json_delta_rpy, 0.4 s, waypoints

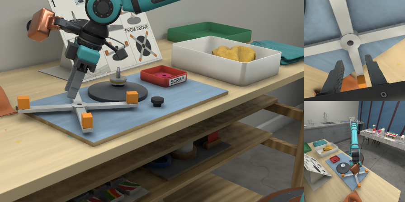R 785 168 71, 33 14 -93, -39 92 0, 41. Camera 457 1260 466, 11 -93 -34, -99 -13 5

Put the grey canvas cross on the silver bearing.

{"arm": {"position": {"x": 14.3, "y": 6.7, "z": -42.2}, "rotation": {"roll": 0.0, "pitch": 0.1, "yaw": 0.0}}}
